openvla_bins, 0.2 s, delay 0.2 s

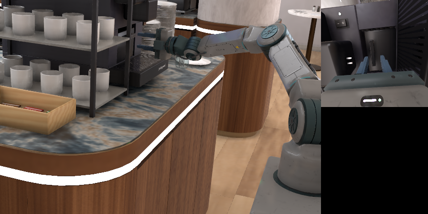R -74 -254 1842, -89 -19 42, -6 95 30, 35. Camera 1427, 7 -95 -31

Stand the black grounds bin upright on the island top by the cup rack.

115 124 133 128 128 128 71
